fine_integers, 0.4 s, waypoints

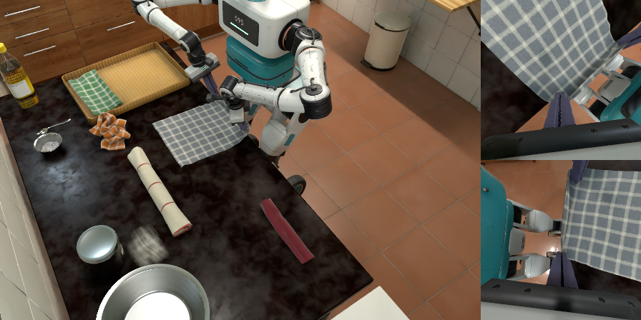R 244 -34 800, -24 24 -94, 96 -8 -26, 2. L 273 175 798, -29 -10 -95, -58 -77 26, 2. Base. Camera 974 1015 1897, -41 -50 -77, -77 63 0
24450,-3392,79960,-20864,-18712,263,193,27268,17548,79829,27638,-9650,-3596,236,0,0,0

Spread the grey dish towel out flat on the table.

24461,-3346,79989,-20870,-18709,267,0,27324,17435,79837,27640,-9562,-3561,0,-3,-5,-1
